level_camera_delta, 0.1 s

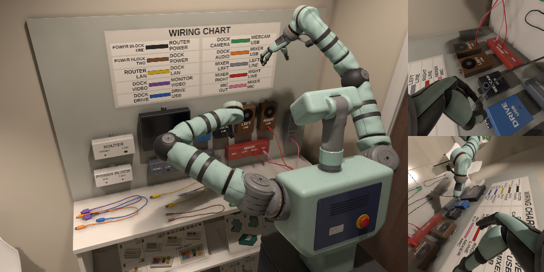R 291 316 1215, 12 85 52, -98 19 -7, 81, tips 13 -10 103, 18 89 104, 3 90 105. L 72 562 1162, -61 57 55, -67 -1 -74, 0, tips 18 -31 90, 16 -46 91, 6 -38 53. Base. Camera 921, 0 48 88, 100 -1 0

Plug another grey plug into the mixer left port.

R500500500t500500500i500500500 L535532509495510495500t499493497i502508494m500500499 B500500500
